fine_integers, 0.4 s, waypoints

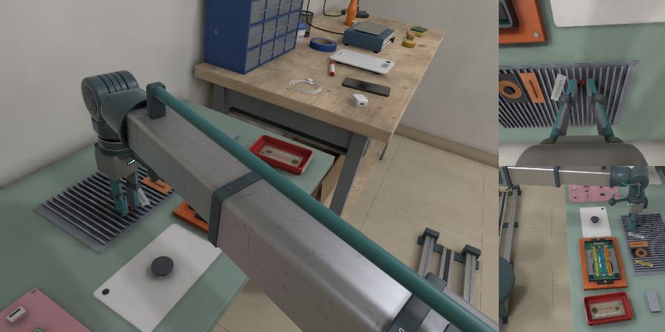R 830 -204 32, 0 0 -100, -1 100 0, 16. Camera 403 129 509, 37 -72 -58, -85 -51 10
82956,-20367,3178,-89,31411,-1,1610

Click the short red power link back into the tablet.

82957,-20368,2053,-86,31422,0,1609
